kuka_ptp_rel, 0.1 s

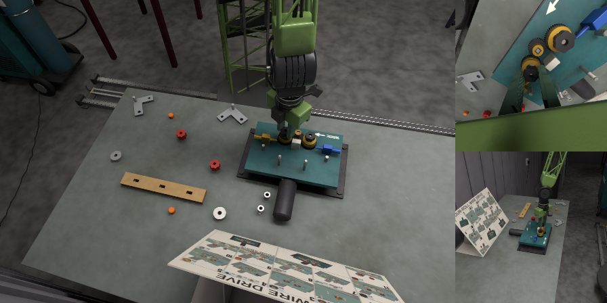R joints 9 50 113 1 17 -128, 789 -111 940, 0 0 -100, 88 47 0, 26. Torso joints 816. Base. Camera 1264 -305 1648, -54 3 -84, 20 97 -10

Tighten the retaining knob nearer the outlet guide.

PTP_REL {A1 -0.01, A2 0.00, A3 0.00, A4 0.00, A5 -0.03, A6 9.02}
GRIP(15.1)
